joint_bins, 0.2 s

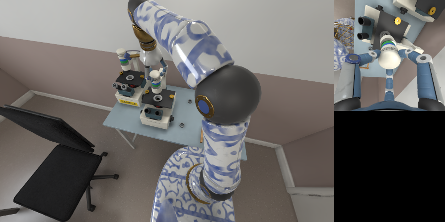R joints -46 17 -4 72 -6 83 56, 441 307 370, 19 -1 -98, 95 -24 19, 44, tips 0 -30 146, 26 15 146, -26 15 146. Torso joints 464. Base. Camera 10 164 717, 55 11 -83, 19 -98 0

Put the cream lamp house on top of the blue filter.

133 135 128 117 136 139 122 52 128 128 128 128 128 128 128 128 128 128 128 128 128
